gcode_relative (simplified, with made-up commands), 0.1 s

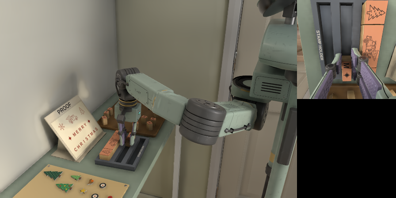R 622 143 44, 4 0 -100, 99 16 4, 21. Base. Camera 170 936 633, 38 -82 -42, -91 -42 0

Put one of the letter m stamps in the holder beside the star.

G91 G1 X1.0 Y-0.5 Z-0.3 A-0.2 B0.9 C-0.1 S0.3
